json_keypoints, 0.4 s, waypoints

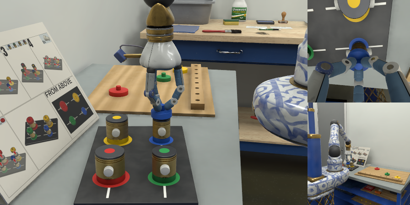R 448 182 104, -3 0 -100, -39 -92 1, 10, tips 0 -13 146, 11 7 146, -12 7 146. Base. Camera 313 980 399, 18 -92 -34, -98 -19 0
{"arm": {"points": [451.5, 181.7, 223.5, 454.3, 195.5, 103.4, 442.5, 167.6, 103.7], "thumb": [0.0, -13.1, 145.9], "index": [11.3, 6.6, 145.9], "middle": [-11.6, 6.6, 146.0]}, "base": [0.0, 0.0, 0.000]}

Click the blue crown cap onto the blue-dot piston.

{"arm": {"points": [451.8, 181.3, 212.7, 452.4, 190.6, 92.7, 444.7, 172.1, 92.9], "thumb": [0.0, -2.2, 140.6], "index": [-4.5, -0.7, 136.9], "middle": [3.3, -2.4, 136.8]}, "base": [0.0, 0.2, 0.000]}
